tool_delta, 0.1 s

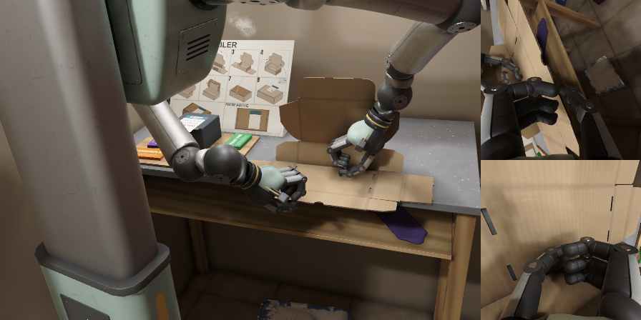R 211 580 1036, -47 88 10, -81 -47 36, 0, tips 0 4 142, 23 11 109, 0 11 108, -23 11 109. L 73 589 926, 63 69 35, -62 72 -32, 0, tips 0 1 146, 23 -11 108, 0 -12 108, -23 -11 108. Base. Camera 594, -4 45 89, 100 9 0

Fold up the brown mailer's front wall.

R499492514500501500523t500467511i500500500m500501500r500500500 L497478489485500500501t500499500i500500500m500500500r500500500 B500500500
